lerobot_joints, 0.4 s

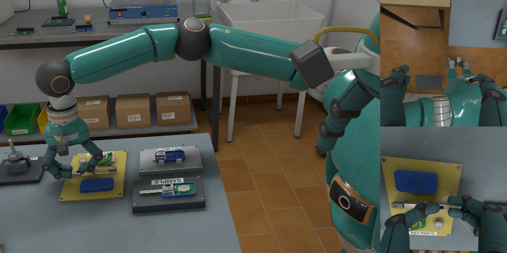R joints 129 47 -104 52 115 -81 19, 680 -194 18, 3 1 -100, 99 15 3, 13, tips 0 -15 129, 12 14 131, -12 15 131. L joints 164 86 -76 114 -37 115 -13, 301 219 310, 0 0 -100, 0 -100 0, 126, tips 0 75 145, 12 -74 147, -12 -74 147. Torso joints 354. Base. Camera 467 421 507, -7 -85 -53, -100 9 -2
{"right_j1.pos": 128.9, "right_j2.pos": 47.3, "right_j3.pos": -103.8, "right_j4.pos": 52.0, "right_j5.pos": 115.4, "right_j6.pos": -80.6, "right_j7.pos": 19.4, "right_grip.pos": 10, "right_thumb_x.pos": 0.0, "right_thumb_y.pos": -15.2, "right_thumb_z.pos": 129.2, "right_index_x.pos": 11.5, "right_index_y.pos": 14.5, "right_index_z.pos": 130.5, "right_middle_x.pos": -11.5, "right_middle_y.pos": 14.5, "right_middle_z.pos": 130.5, "left_j1.pos": 164.0, "left_j2.pos": 85.9, "left_j3.pos": -76.0, "left_j4.pos": 113.9, "left_j5.pos": -37.4, "left_j6.pos": 115.3, "left_j7.pos": -13.3, "left_grip.pos": 100, "left_thumb_x.pos": 0.0, "left_thumb_y.pos": 75.1, "left_thumb_z.pos": 145.4, "left_index_x.pos": 11.5, "left_index_y.pos": -74.1, "left_index_z.pos": 146.5, "left_middle_x.pos": -11.5, "left_middle_y.pos": -74.1, "left_middle_z.pos": 146.5, "t1.pos": 354.5, "forward.pos": 0.0, "left.pos": 0.0, "turn_left.pos": 0.0}

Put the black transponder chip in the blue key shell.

{"right_j1.pos": 129.0, "right_j2.pos": 47.4, "right_j3.pos": -103.8, "right_j4.pos": 52.0, "right_j5.pos": 115.4, "right_j6.pos": -80.9, "right_j7.pos": 19.2, "right_grip.pos": 10, "right_thumb_x.pos": 0.0, "right_thumb_y.pos": -15.1, "right_thumb_z.pos": 129.9, "right_index_x.pos": 11.5, "right_index_y.pos": 14.4, "right_index_z.pos": 131.1, "right_middle_x.pos": -11.5, "right_middle_y.pos": 14.4, "right_middle_z.pos": 131.2, "left_j1.pos": 164.0, "left_j2.pos": 85.9, "left_j3.pos": -76.0, "left_j4.pos": 113.9, "left_j5.pos": -37.4, "left_j6.pos": 115.3, "left_j7.pos": -13.3, "left_grip.pos": 100, "left_thumb_x.pos": 0.0, "left_thumb_y.pos": 75.1, "left_thumb_z.pos": 145.4, "left_index_x.pos": 11.5, "left_index_y.pos": -74.1, "left_index_z.pos": 146.5, "left_middle_x.pos": -11.5, "left_middle_y.pos": -74.1, "left_middle_z.pos": 146.5, "t1.pos": 354.4, "forward.pos": -0.1, "left.pos": 0.2, "turn_left.pos": 0.0}
